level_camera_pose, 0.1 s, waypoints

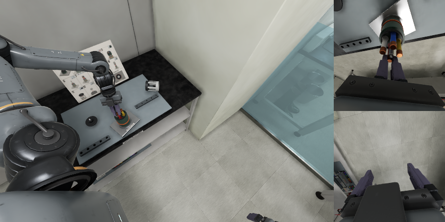R 414 787 -142, 0 100 0, 58 0 -82, 94. L -277 655 378, 7 94 -34, 98 -1 18, 13. Base. Head 55 59. Camera 1624, 0 86 51, 100 0 0
R604697215500600500558500418094 L431664344507594466598499518013 B500500500 E500500

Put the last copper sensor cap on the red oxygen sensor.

R603697214 L431665344506594465598500518000 E498500
